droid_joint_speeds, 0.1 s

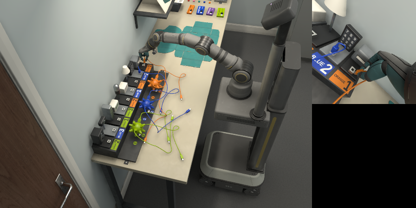R joints 4 54 -19 55 39 41 -32, 685 -106 123, 0 6 -100, 100 -1 -1, 1, tips 12 30 105, 13 49 106, 6 38 54. Torso joints 574. Base. Camera 105 1312 1491, 23 -60 -77, -96 -27 -7

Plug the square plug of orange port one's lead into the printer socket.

[0.11, -0.26, 0.32, 0.31, 0.10, -0.21, -0.71, 1.00, 0.000, -0.044, 0.015, -0.005, 0.042, 0.019, 0.000, 0.000, 0.000, 0.000, 0.000, 0.000, 0.00]
